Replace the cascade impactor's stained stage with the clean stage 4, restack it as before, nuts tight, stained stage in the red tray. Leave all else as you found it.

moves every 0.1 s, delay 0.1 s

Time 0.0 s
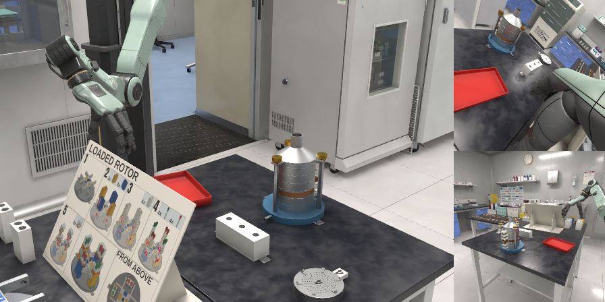C522 R421636602500600500586500448115t519487648i527625649m505626650r484626645e416625682

hold
R500498500
R500494500e500494500
R500488500e500488500
R500483500e500483500
R500479501e500480499
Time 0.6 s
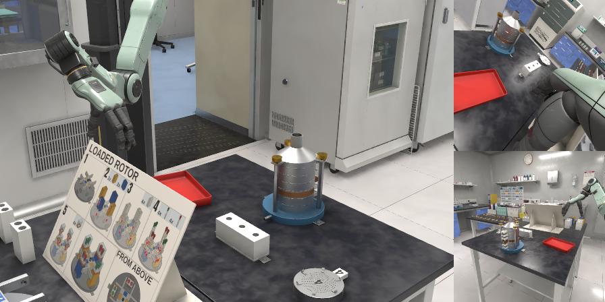C522 R421633602500600500586500448115t519487648i527625649m505626650r484626645e416622682

R500474501e499478498
R500476500e499479499
R500480500e500480500
R500481500e500480500
R500480500e500480500
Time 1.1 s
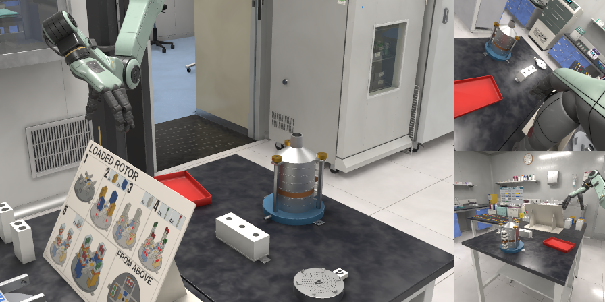C522 R421620602500600500586500448115t519487648i527625649m505626650r484626645e416610681

R500481500e500481501
R500481501e500481501
R500480501e500480500
R500479500e500480500
R500481500e500480500
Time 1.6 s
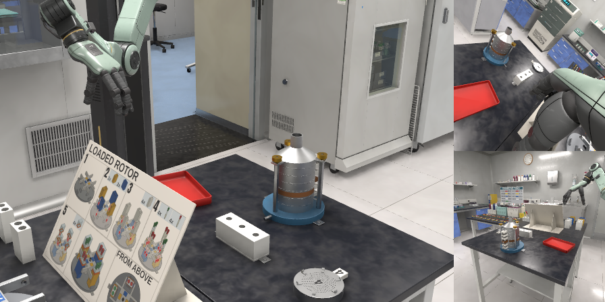C522 R421609602500600500586500448115t519487648i527625649m505626650r484626645e416599681

R500481500e500480500
R500481500e500480500
R500480500e500480500
R501481500e500481500
R501481500e500481500
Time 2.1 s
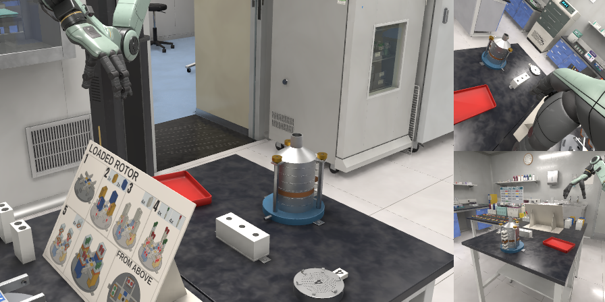C522 R421598602500600500586500448115t519487648i527625649m505626650r484626645e416588681

R500482501e500481501
R500486501e501482503
R500491500e501488502
hold
hold
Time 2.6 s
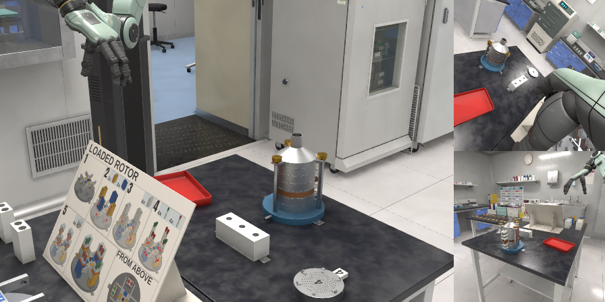C522 R421591602500600500586500448115t519487648i527625649m505626650r484626645e416579682

hold
R500499500
hold
R500501504499501499500
R499507512498503498500
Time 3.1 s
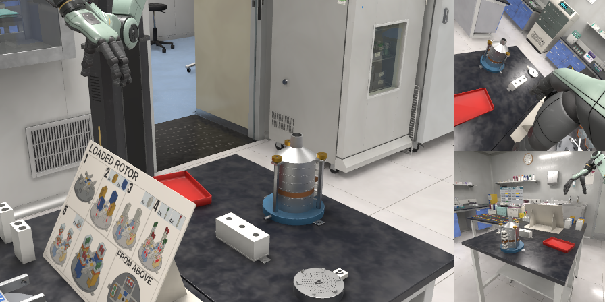C522 R421591602500600500586500448115t519487648i527625649m505626650r484626645e416579682

R498513522496506496500
R497519533495508493500
R496522540494509492500
R497524542494510492500
R498524541494510492500
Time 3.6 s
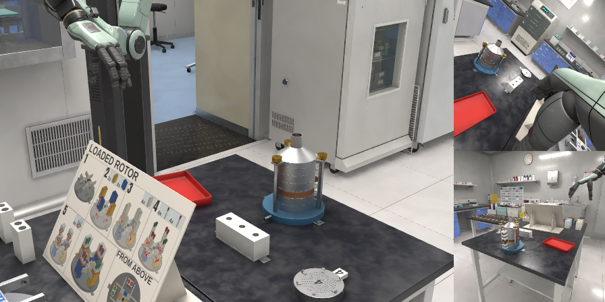C522 R419600617510599490577486438115t519487648i527625649m505626650r484626645e418591700

R498520533495508493500
R499514523497506495500
R499508512499503497500
hold
hold
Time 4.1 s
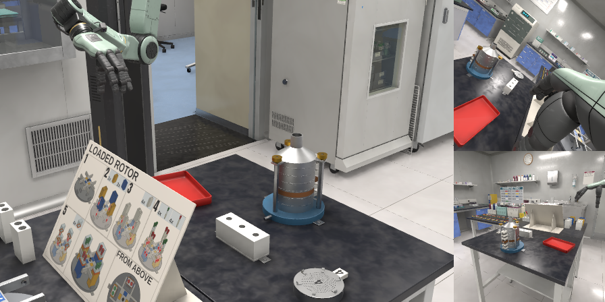C522 R419608630518596481567473431115t519487648i527625649m505626650r484626645e425600723

hold
hold
Ri499500500m500494500r500499500
Ri497500500m500466495r500479501
Ri494500500m501437471r500444487
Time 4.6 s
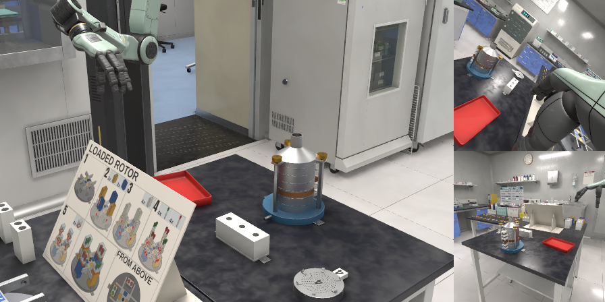C522 R419608630518597482567474431115t519487648i527625649m505620650r484624646e425600723

Ri494500499m502442450r502428452
Rm503468450r503452441
Rm502490471r502483457
hold
Rm500499497r500499492
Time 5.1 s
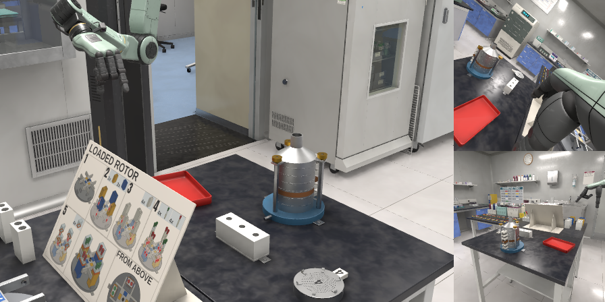C522 R419608630518597482567474431080t520487647i520620650m508553591r486548586e425600723

Rr500500495
B500500503
B500500508
B500500514
B500500519
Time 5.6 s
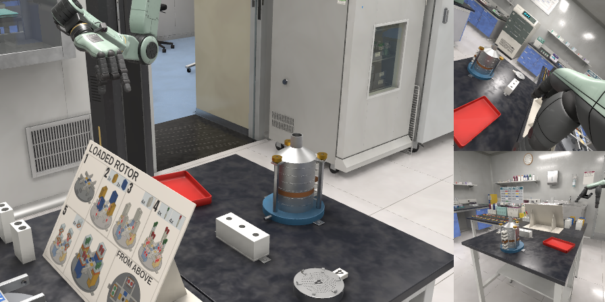C522 R421608630519597482568474432080t520487647i520620650m508552590r486548580e425600723

B500500525
R501500500 B500500531
B500500536
B500500541
B500500546
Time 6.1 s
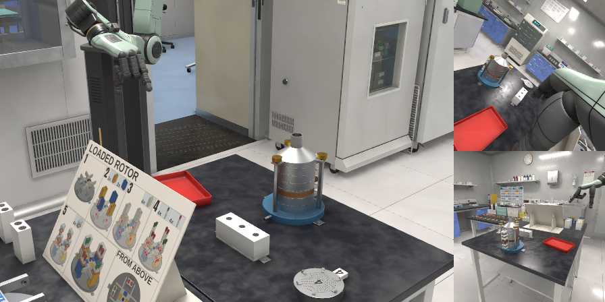C522 R435608631521597484576474440080t520487647i520620650m508552590r486548580e428600723

B500500550
B500500553
R501500501 B500500557
B500500560
B500500563
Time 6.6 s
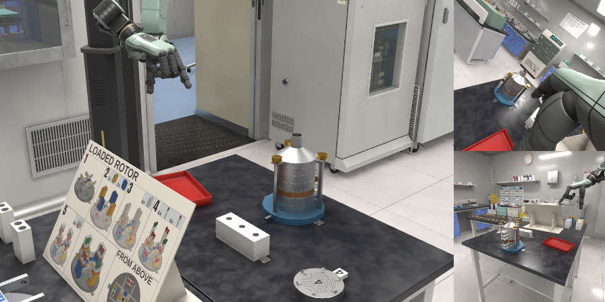C522 R460608636523597489586474456080t520487647i520620650m508552590r486548580e435600725

B501500565
B501500566
B500500568
B500500568
B500500569
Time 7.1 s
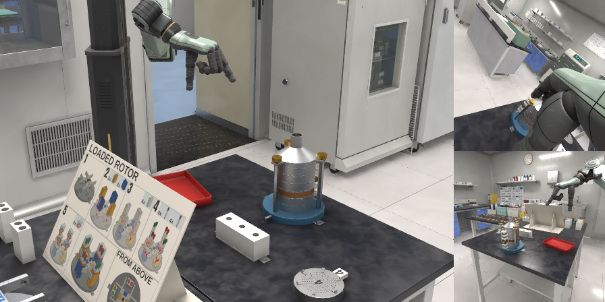C522 R490608650525597495594474480080t520487647i520620650m508552590r486548580e442600730

B500500568
B500500568
B500500566
B500500564
B500500562
